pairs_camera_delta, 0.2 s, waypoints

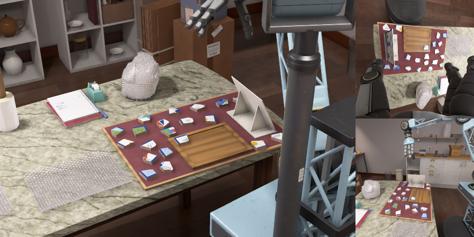R 159 -286 1863, -9 97 24, -89 3 -45, 152, tips 0 -93 176, 30 125 156, 0 90 178, -30 125 156. Base. Camera 1878, -2 -85 -53

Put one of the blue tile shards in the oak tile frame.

position x=-10 y=+9 z=+1 rotation rx=+0.3 ry=+0.1 rz=-0.1 grip=-5 thumb thumb_x=+0 thumb_y=+8 thumb_z=+0 index index_x=+0 index_y=+0 index_z=+0 middle middle_x=+0 middle_y=-8 middle_z=+0 ring ring_x=+0 ring_y=+0 ring_z=+0 | base forward=+0 left=+0 turn_left=+0.0
